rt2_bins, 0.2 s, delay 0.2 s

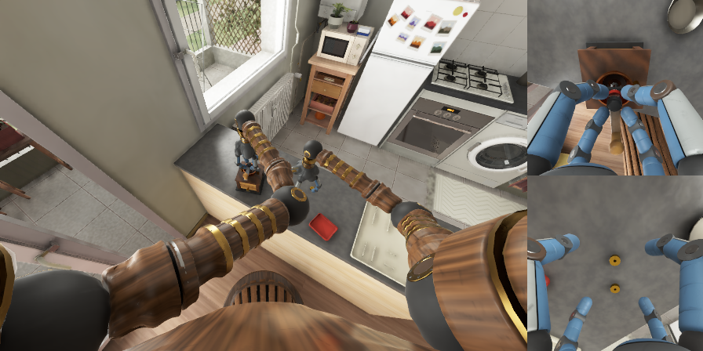R 636 -240 989, 0 0 -100, 82 -57 0, 134, tips 0 -81 179, 71 0 179, 0 73 179, -72 0 179. L 712 44 1092, -1 0 -100, 50 -86 -1, 33, tips 0 26 179, 27 0 179, 0 -27 179, -27 0 179. Base. Camera 110 -7 1864, 56 -2 -83, -4 -100 0

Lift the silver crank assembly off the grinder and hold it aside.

0 128 129 128 128 128 128 120 128 133 128 126 128 128 128 125 128 131 128 128 128 128 128 128 128 128 211 128 128 128 128 128 128 128 128 128 128 128 128 128 128 128
